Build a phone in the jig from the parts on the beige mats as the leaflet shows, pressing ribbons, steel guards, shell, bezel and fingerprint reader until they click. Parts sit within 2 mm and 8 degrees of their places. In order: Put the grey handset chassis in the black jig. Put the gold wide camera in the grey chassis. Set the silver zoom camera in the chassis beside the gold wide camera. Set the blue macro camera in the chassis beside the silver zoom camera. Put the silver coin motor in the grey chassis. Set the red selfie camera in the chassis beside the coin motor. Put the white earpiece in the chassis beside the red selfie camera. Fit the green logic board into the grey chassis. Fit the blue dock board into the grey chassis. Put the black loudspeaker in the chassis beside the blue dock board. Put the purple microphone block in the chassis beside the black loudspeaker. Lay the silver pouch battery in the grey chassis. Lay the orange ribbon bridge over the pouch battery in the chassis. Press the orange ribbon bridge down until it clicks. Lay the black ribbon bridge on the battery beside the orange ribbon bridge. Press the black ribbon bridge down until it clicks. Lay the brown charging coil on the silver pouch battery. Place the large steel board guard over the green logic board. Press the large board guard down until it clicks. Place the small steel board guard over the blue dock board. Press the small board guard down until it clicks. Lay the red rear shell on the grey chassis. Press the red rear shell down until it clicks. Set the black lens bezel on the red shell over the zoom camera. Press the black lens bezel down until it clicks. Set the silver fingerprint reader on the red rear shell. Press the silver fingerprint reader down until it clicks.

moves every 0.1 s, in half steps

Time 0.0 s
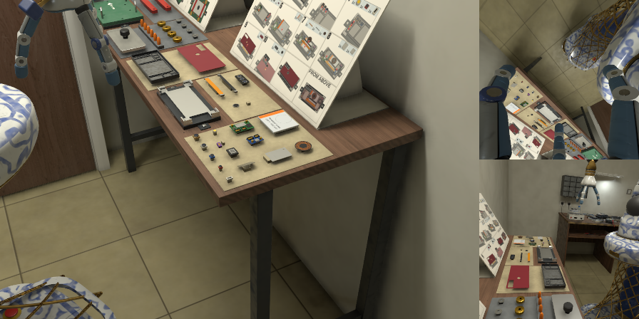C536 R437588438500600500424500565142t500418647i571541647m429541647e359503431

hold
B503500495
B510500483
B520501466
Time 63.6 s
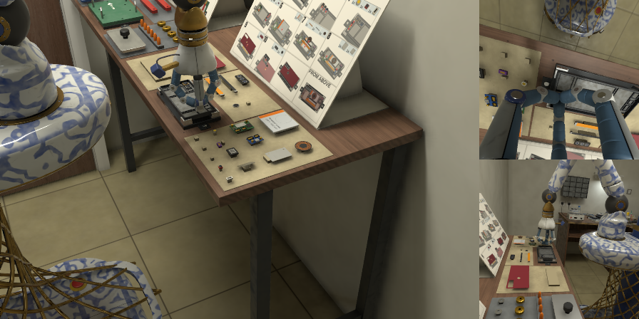C536 R475646502500600499481502598001t500492633i508505633m493504633e437513489

R476500598
R479502587
R482502573e489508541
R486504553e493508532
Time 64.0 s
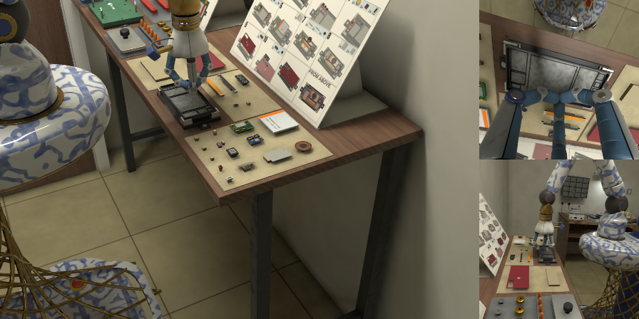C536 R471646520500600499481502598001t500492633i508505633m493504633e434514499

R491508537e500508522
R496508520e502506512
R499502508e500502504
hold
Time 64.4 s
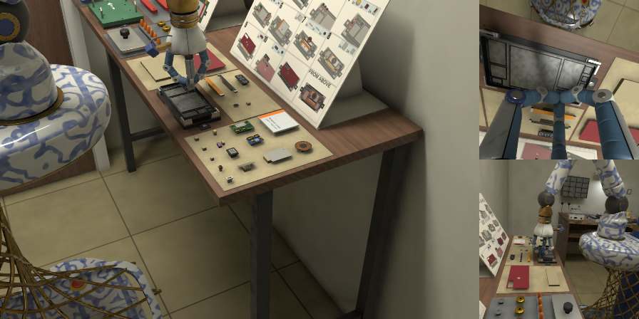C536 R469648525500600499481501598001t500492633i508505633m493504633e434515502

Rt500507495i488493489m510494492
hold
hold
R500504500
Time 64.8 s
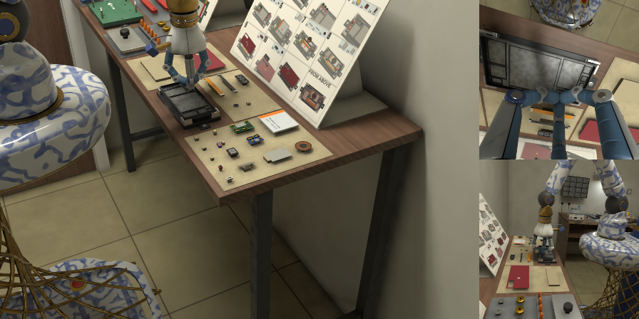C536 R469647526500600499481501598001t500492633i508504633m493504633e434515502

R503508499
R503508499
R500506500
hold
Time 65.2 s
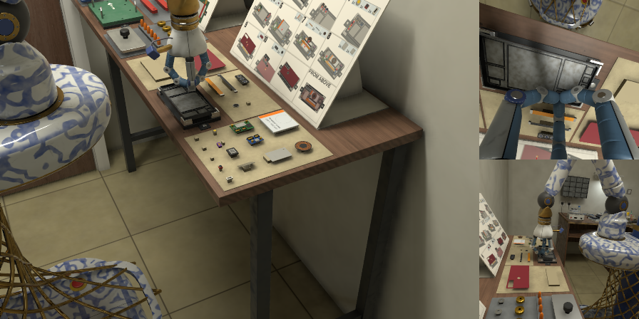C536 R470649525500600499481501598001t500492633i508504633m493504633e435516503

hold
hold
Rt500504498i494496495m505497497
Rt500501500i499500500m501500500
Rt500499500i501501500m499501500
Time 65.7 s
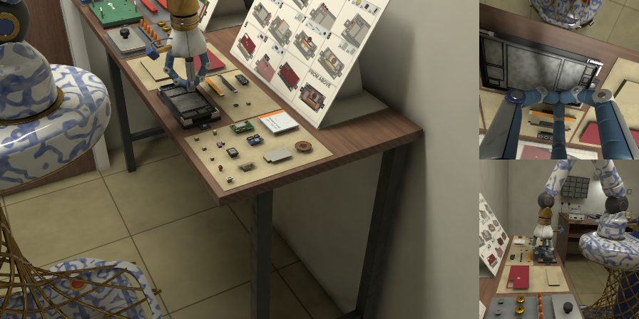C536 R470649526500600499481501598001t500491633i508505633m493504633e435516503

Rt500498500i502501500m498501500
Rt500497500
hold
hold
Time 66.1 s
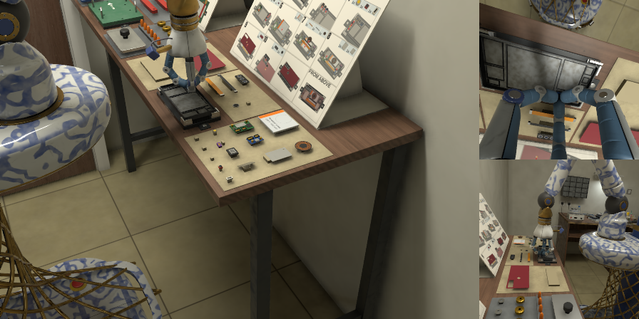C536 R470649526500600499481501598006t500489633i510506633m491505633e435516503

Rt500500499
R501498498t500496499i504502499m496503499
R501494498t500490499i509505499m491506499
R500494500t500491500i508505500
hold
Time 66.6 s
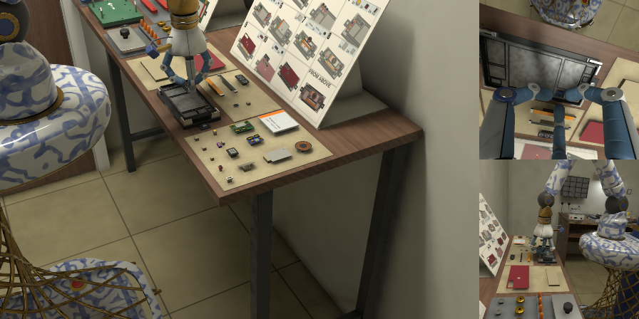C536 R470648525500600499481501598024t500480632i517510632m483510632e435516503

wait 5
R500498500
hold
hold
hold
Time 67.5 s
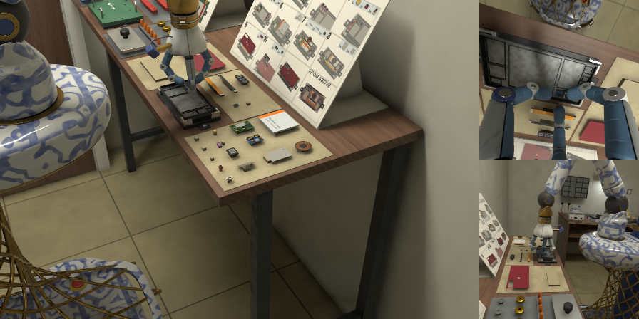C536 R470648525500600499481501598026t500479632i518511633m482511632e435516503

R502492496501502498500
R503484488501506498500
R510482472500508500500
R518486453500510500500t500504500i498498500m502498500
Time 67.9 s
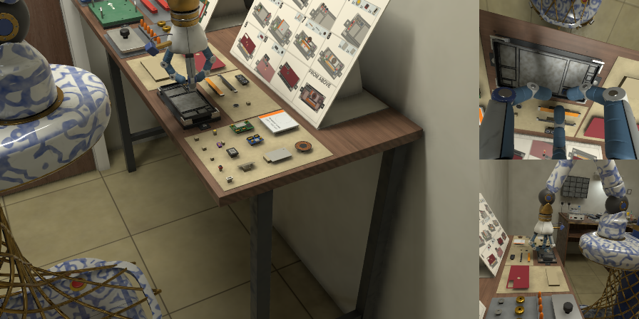C536 R471645522501600499485501599026t500479633i518511633m482511632e433514500

R525490435500512500500t500506500i496497500m504497500
R529494421500512500500i496497500
R533498412499512502500t500504500i496498500m504498500
R534500408499512502500t500501499i497499498m502499498
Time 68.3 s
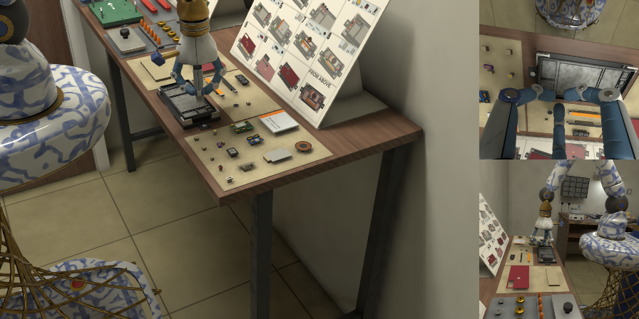C536 R477644505500600500494500600015t500485633i514508633m486508632e436513492

R534502408500512500500t500501500i498499500m502499500
R531506416500512500500t500500499i498499499m502499499
R526514428498512499500t500502499i496498498m504498498
R521518446498512499500t500500501i499500500m500500501
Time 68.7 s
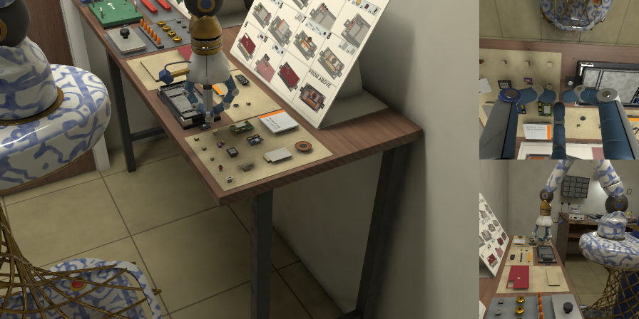C536 R483646488500600500503500600010t500486631i511506631m489506631e441514483

R513520469498510499500t500502500i498499499m502499499
R505520487500508500500t500499501i502501502m499501502
R502514496
Ri502501501
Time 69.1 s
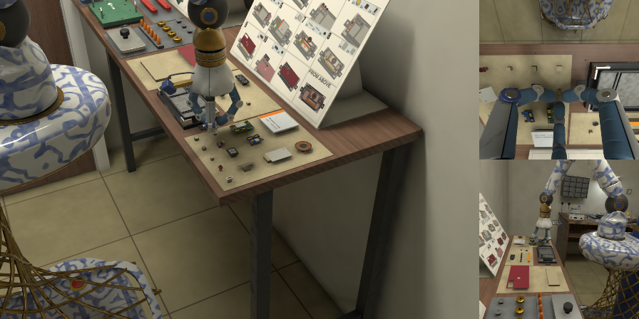C536 R485650485500600500507500600012t500486632i512507633m488507632e444516482

hold
hold
hold
R500504500
R500510500
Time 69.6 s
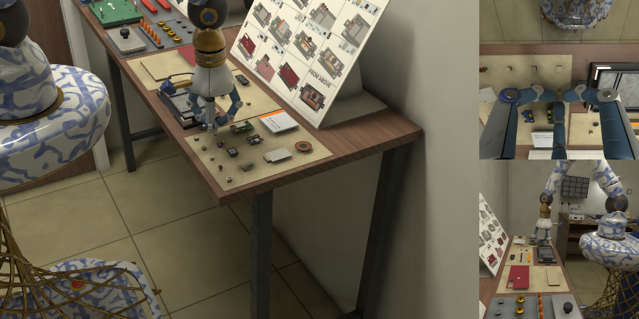C536 R485650485500600500507500600012t500486633i512507632m488507633e445516482

R500512500
R500512500
R500510500
R502506501
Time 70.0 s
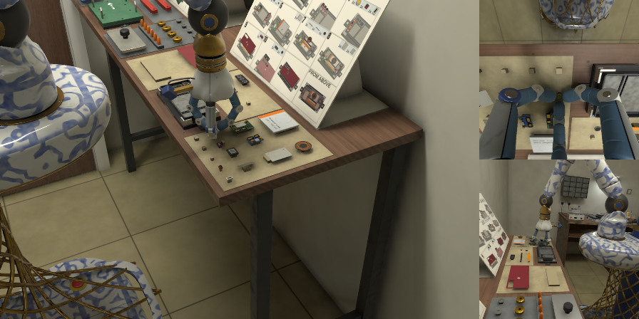C536 R485653485500600500507500600012t500486633i512507632m488507633e447518482

R500502500498498499500
hold
R500500500500500500500
hold
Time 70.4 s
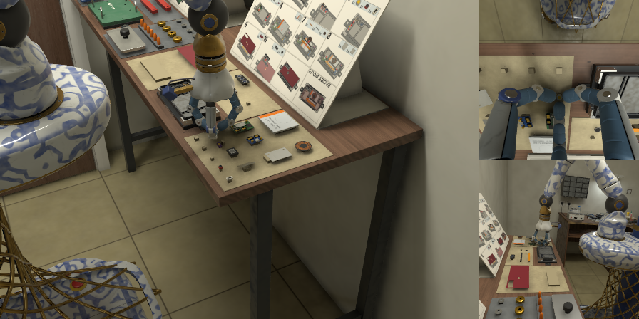C536 R485653485500600499507501600012t500486633i512507632m488507633e447518483

R500500500
Rt500503500i498499500m502498500
Rt500505500i496498500m504497500
Rt500505500m504497500
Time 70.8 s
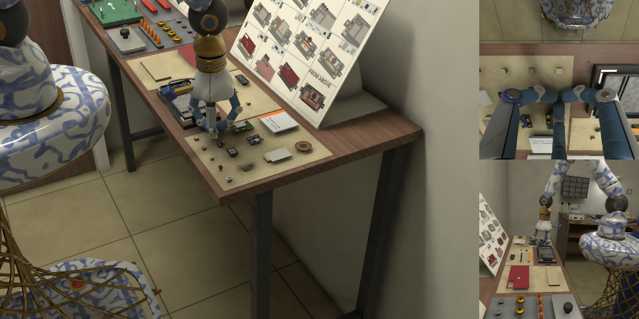C536 R485653485500600499507501600006t500489633i510506633m490505633e447518483

Rt500505500i496497500m505497500
Rt500505500i496497500m505497500
Rt500500499i499499499m501499499
Rt500503496i495497495m505497495
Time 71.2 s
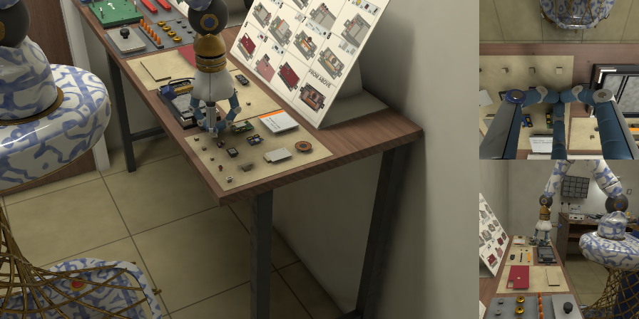C536 R485653485500600499507501600003t500491633i509505633m492504634e447518483

Rt500506494i491495492m509495491
Rt500509494i489494491m511494490
Rm511494491
Rt500508494
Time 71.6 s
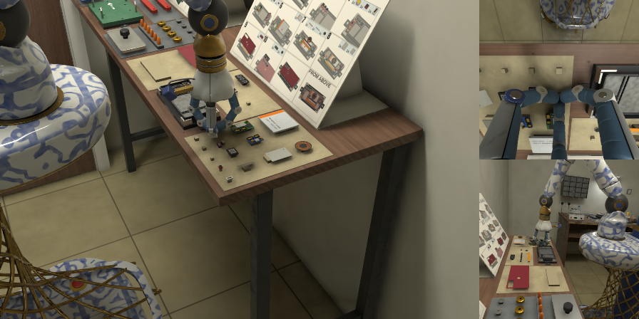C536 R485653485500600499507501600003t500491633i509505633m493505633e447518483

hold
hold
R500492500
R499482502
R491476511
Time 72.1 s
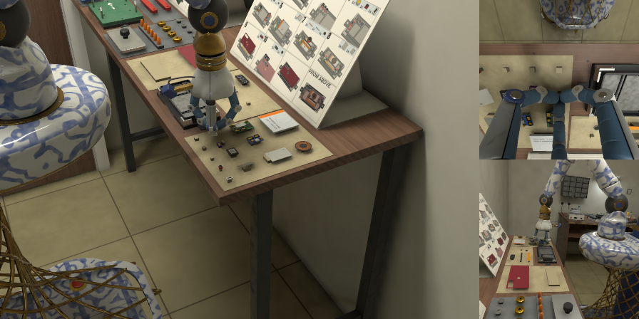C536 R485651486500600499507501600003t500491633i509505633m493505633e446517483

R484474523
R473478539
R463482552
R453488565
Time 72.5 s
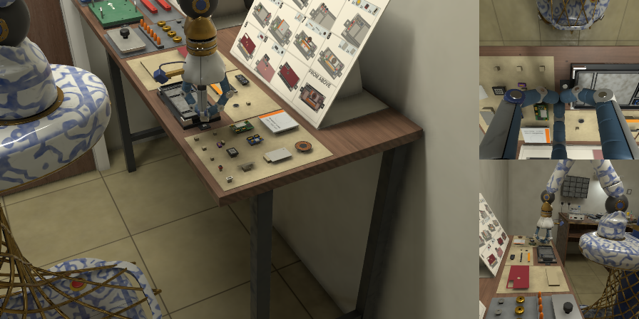C536 R479647493500600499507501600003t500491633i509505633m493505633e439513486

R445494574e464488544
R439498583e463492547
R438500587i488495491m510493491e464494545
R441500584e467496542
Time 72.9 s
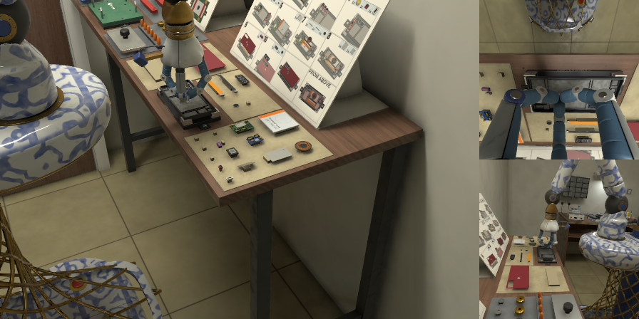C536 R467646510501600499507501600003t500491633i509505633m492505633e431512496

R443500578502500501500e470498540
R453502565
R463504552
R474506537
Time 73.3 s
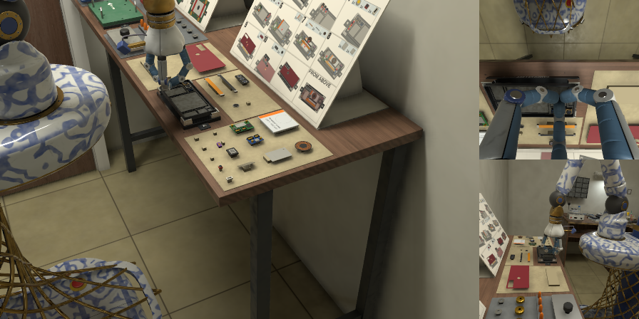C536 R458646523501600499507501600003t500491633i509505633m492505633e426511503

R484506523
R493504512
hold
R500500500
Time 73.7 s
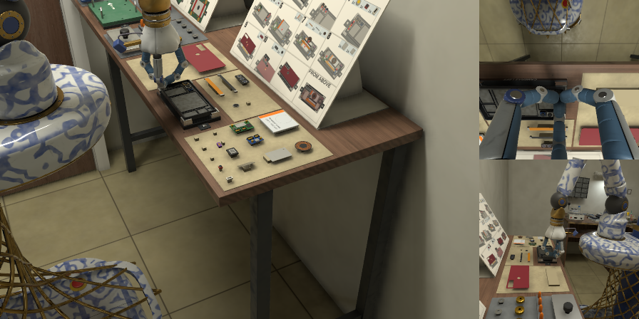C536 R455648527501600499507501600003t500491633i509505633m492505633e425512505

hold
hold
R501504498
R501508498
R501510498
